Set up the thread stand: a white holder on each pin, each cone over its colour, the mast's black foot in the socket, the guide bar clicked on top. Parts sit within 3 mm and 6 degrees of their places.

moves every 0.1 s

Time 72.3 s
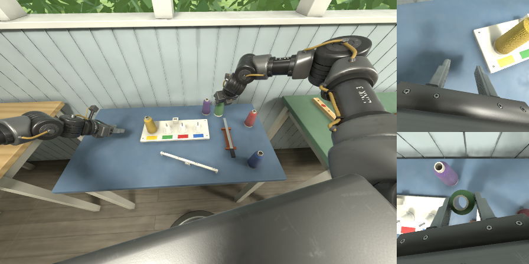C551 R528623401484587548595500531046e590539344 L393636365530576558589500455050e357551273 E486552

R447487482
R447488482e454489508
R448488482e451488506
R447489482
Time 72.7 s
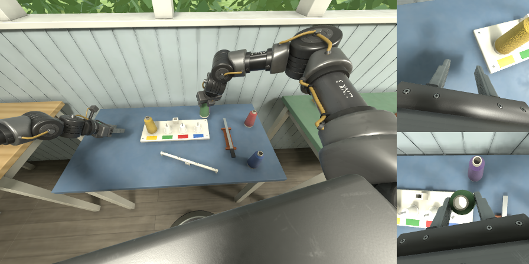C551 R505618394485586548595500531046e571535347 L393637365530576558589500455050e357551273 E486552

R447490482
R447491484
R447491484
R446492483
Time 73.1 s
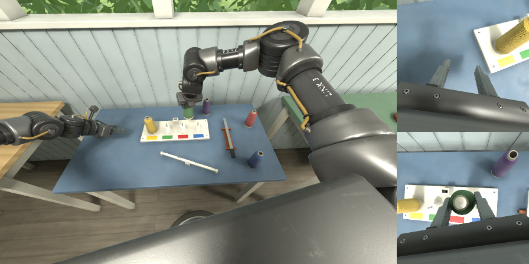C551 R483614386485587547595500531046e550533346 L393637365530576558589500455050e357551273 E486552

R447494483
R446498483
R448501484e447501483
R462507488e461505486
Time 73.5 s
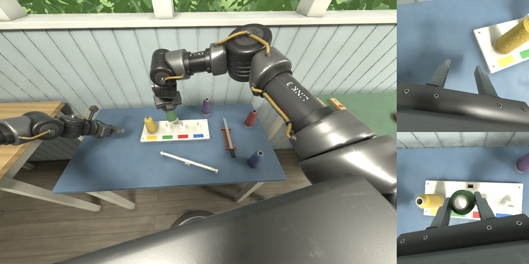C551 R460613379485587547595500531046e528534341 L393637365530576558589500455050e357551273 E486552

R477511492
R491509497
R498503500
R501500500
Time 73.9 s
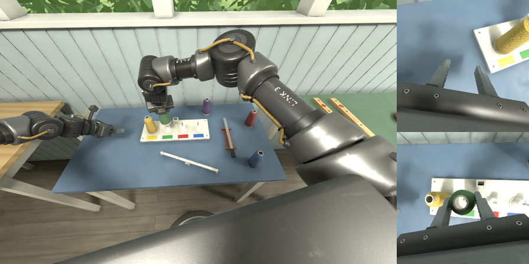C551 R454616377484587548595500531046e522536338 L393636365530576558589500455050e357551273 E486552

hold
hold
R500508500
R500518500
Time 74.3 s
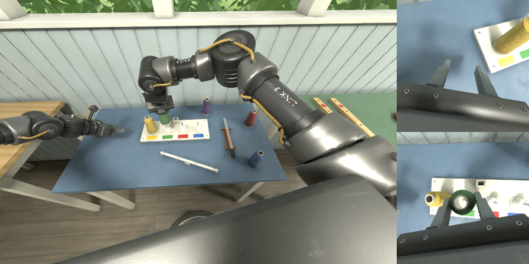C551 R454617377484586548595500531046e522537339 L393636365530576558589500455050e357551273 E486552

R500529499
R500534500
R500531500
R500523499
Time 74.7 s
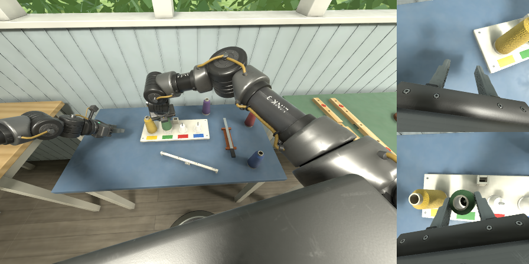C551 R454630377484587548595500531046e520546339 L393636365530576558589499455050e357551273 E486552

R501513499
R501506500500500500520
R500502500
hold
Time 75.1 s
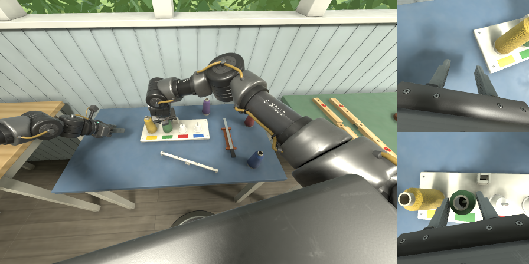C551 R454634377485587548595500531060e520548339 L393636365530576558589500455050e357551273 E486552

R500501499
hold
hold
hold
R501489500499501500500
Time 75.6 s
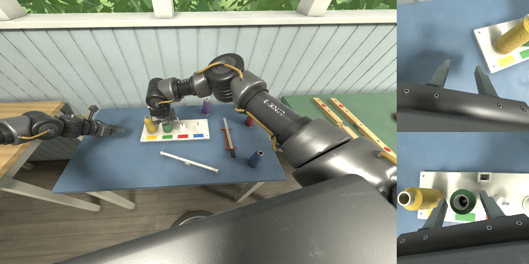C551 R454634377485587548595500531066e520549339 L393636365530576558589500455050e357551273 E486552

R503477500
R509464501498502500500
R519458501497503500500
R534464503497503500500
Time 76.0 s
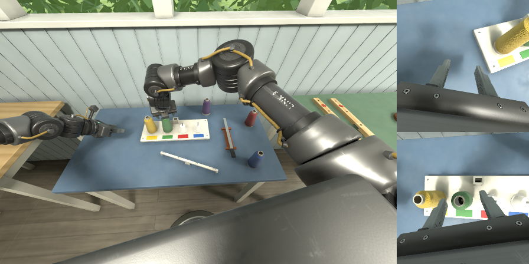C551 R458621377486588546596501528066e525539340 L393636365530576558589499455050e357551273 E486552

R546478504497503499500e542479512
R554491506496503499500e547485512
R556500507496503499500
R556505507497503499500
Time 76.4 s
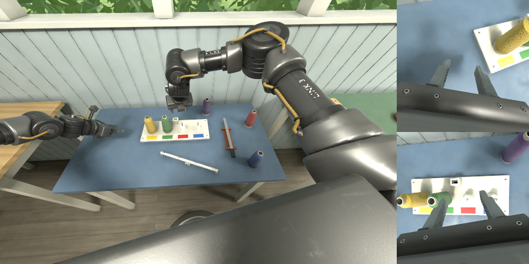C551 R479615380488590542597501524066e544533345 L393636365530576558589500455050e357551273 E486552

R556506507497503500500
R556505507496503500500
R556503507496503499500
R555502507497503499500
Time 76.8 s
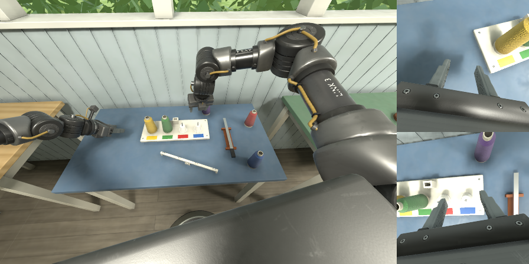C551 R502617383490592538598502520066e565534347 L393636365530576558589500455050e357551273 E486552

R556502508497503499500
R556502508497503499500e544499493
R556502508497503499500e544497490
R555501508497503499500
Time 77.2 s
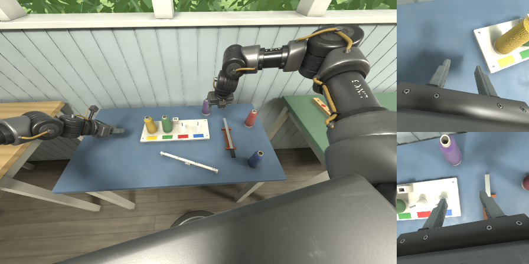C551 R526618386493593535599502516066e585534344 L393636365530576558589500455050e357551273 E486552

R556501507496503499500
R555502507497504499500
R556503507497504499500
R556503507497503499500
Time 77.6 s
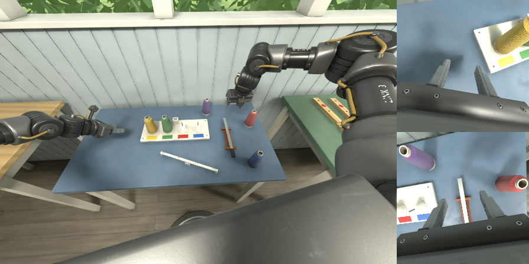C551 R549619389496595531599501511066e602535339 L393636365530576558589500455050e357551273 E486552

R556504507497503499500
R555505507497503499500e528502484
R553506506497503499500e523502486
R541506505e516503490
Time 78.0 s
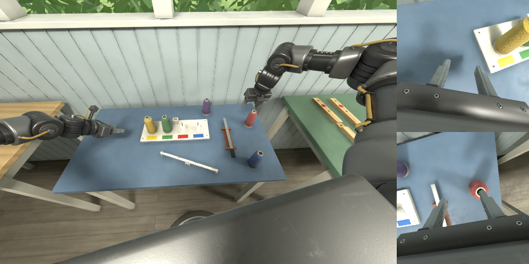C551 R573621392498597526600500507066e614537332 L393636365530576558589500455050e357551273 E486552

R528507503
R514504502500501500500
hold
hold
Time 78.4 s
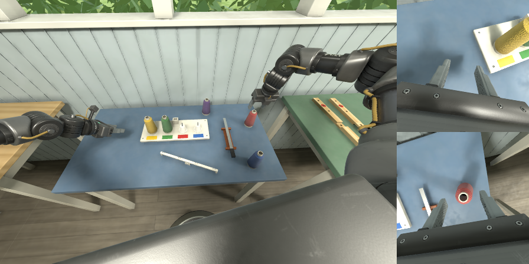C551 R580623393498597526600501505066e617538330 L393636365530576558589500455050e357551273 E486552

hold
R500500500
R500504500
R500512500
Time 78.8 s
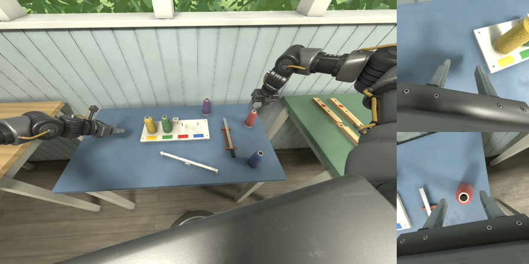C551 R580624393498597526600500505066e617538330 L393636365530576558589500455050e357551273 E486552

R500522499
R500531499
R500532500
R500525500
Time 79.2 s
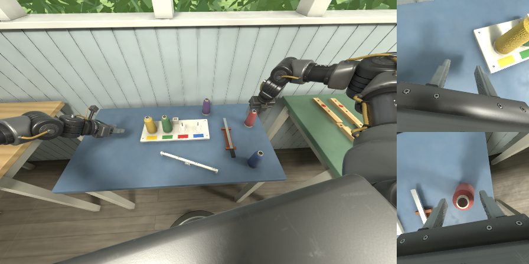C551 R580635393498597525600500505066e616544331 L393636365530576558589500455050e357551273 E486552

R500516500500500500467
R500507500
hold
hold
